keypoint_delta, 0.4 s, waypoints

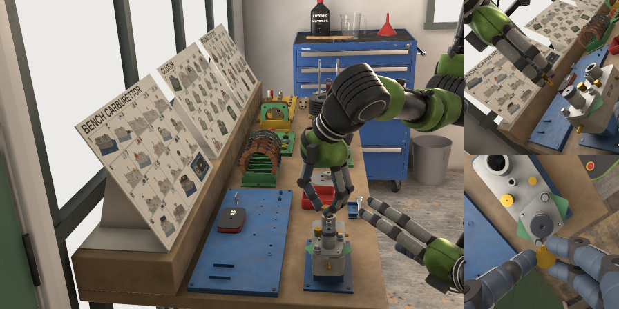R 148 448 842, 2 100 -1, 76 -2 -64, 7, tips 0 -12 145, 12 13 146, -12 12 146. L 236 445 734, -56 -6 82, 50 76 40, 126, tips 0 75 145, 12 -74 147, -12 -74 147. Base. Camera 608, -2 37 93, 100 6 0

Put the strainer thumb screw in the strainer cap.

R507515508504500493494501502t500508497i500494498m500493497 L500500500 B500500500
